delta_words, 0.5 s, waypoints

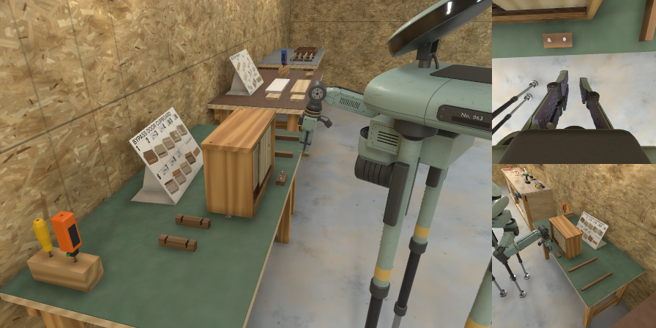R 236 580 1308, -13 99 5, 32 0 95, 20. Base. Camera 731, -1 45 89, 100 2 0

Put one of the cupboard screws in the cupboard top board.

R right 0 B509574463
